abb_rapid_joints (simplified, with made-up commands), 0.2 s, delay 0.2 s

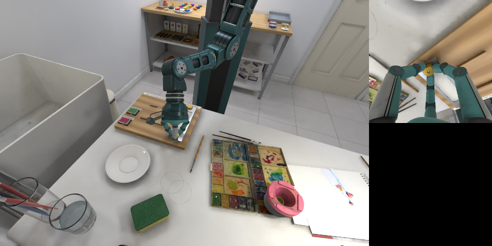R joints 56 15 80 31 -70 128, 365 -327 40, -1 1 -100, -99 13 1, 18, tips 0 -21 152, 12 7 150, -15 9 151. Torso joints 718. Base. Camera 780 -392 539, -67 16 -72, 18 98 5
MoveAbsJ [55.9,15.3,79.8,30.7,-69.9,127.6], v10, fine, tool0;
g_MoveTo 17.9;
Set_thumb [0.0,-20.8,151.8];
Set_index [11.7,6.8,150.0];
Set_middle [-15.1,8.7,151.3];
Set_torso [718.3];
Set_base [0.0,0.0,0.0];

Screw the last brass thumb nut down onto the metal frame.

MoveAbsJ [55.2,15.0,80.3,30.0,-68.2,128.9], v20, fine, tool0;
g_MoveTo 17.0;
Set_thumb [0.0,-21.8,151.8];
Set_index [12.3,6.8,150.4];
Set_middle [-15.7,8.8,151.7];
